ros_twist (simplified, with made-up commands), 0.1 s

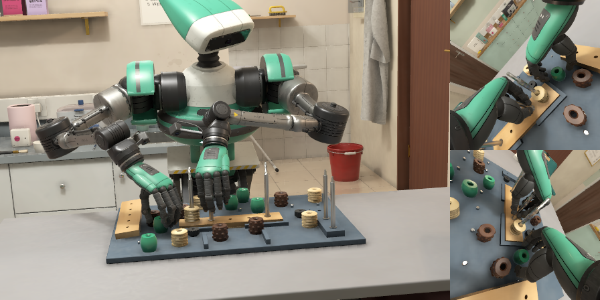R 574 -159 45, 0 0 -100, 51 86 0, 46, tips 15 16 124, 21 77 125, 4 78 126, -12 77 122, -28 80 109. L 561 -48 64, 2 2 -100, -97 26 -2, 5, tips 16 -35 125, 21 -52 125, 4 -58 125, -12 -50 122, -27 -52 109. Base. Camera 1998 -118 490, -98 8 -20, 9 99 -5

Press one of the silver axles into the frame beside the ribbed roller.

right_twist: {linear: {x: 0.000, y: 0.000, z: 0.000}, angular: {x: 0.00, y: 0.00, z: 0.00}}
right_gripper: {position: 0.047}
right_thumb: {thumb_x: 0.000, thumb_y: 0.000, thumb_z: 0.000}
right_index: {index_x: 0.000, index_y: 0.000, index_z: 0.000}
right_middle: {middle_x: 0.000, middle_y: 0.000, middle_z: 0.000}
right_ring: {ring_x: 0.000, ring_y: 0.000, ring_z: 0.000}
right_little: {little_x: 0.000, little_y: 0.000, little_z: 0.000}
left_twist: {linear: {x: -0.004, y: 0.001, z: 0.009}, angular: {x: 0.00, y: 0.00, z: 0.00}}
left_gripper: {position: 0.022}
left_thumb: {thumb_x: -0.005, thumb_y: 0.028, thumb_z: 0.000}
left_index: {index_x: 0.000, index_y: -0.071, index_z: -0.001}
left_middle: {middle_x: 0.000, middle_y: -0.032, middle_z: 0.000}
left_ring: {ring_x: 0.000, ring_y: -0.061, ring_z: 0.000}
left_little: {little_x: 0.000, little_y: -0.056, little_z: 0.000}
cmd_vel: {linear: {x: 0.000, y: 0.000}, angular: {z: 0.00}}
